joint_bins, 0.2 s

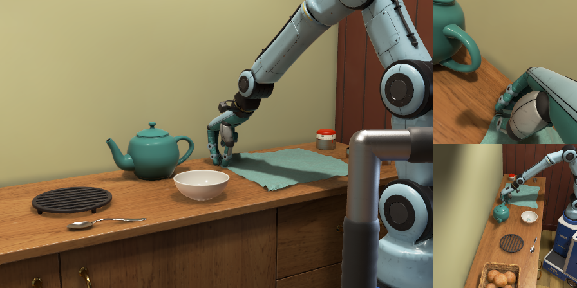R joints -38 5 18 107 5 13 -6, 743 407 18, 1 1 -100, 78 63 1, 10, tips 18 39 148, 28 64 150, 7 70 149, -12 48 79, -26 47 71. Camera -922 398 433, 98 1 -22, 1 -100 -1

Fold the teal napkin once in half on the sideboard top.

128 127 128 129 128 128 128 4 128 130 128 128 125 128 128 126 128 128 128 128 128 128 128
